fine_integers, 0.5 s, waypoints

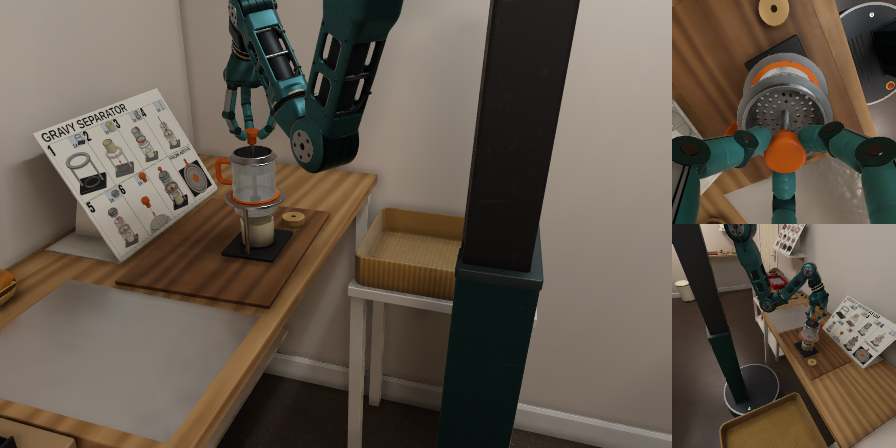R 370 -218 265, 1 0 -100, -56 83 0, 25, tips 0 -20 152, 18 10 152, -19 11 152. Base. Camera -90 771 589, 25 -86 -44, -96 -28 1
37007,-21767,26502,-9104,29972,9,2478,0,-1973,15196,1807,1043,15197,-1861,1074,15167,0,0,0

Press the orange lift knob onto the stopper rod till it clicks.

36974,-21765,25236,-8967,30019,-62,994,0,531,13795,-1398,-760,12888,1270,-443,13116,-36,0,-1
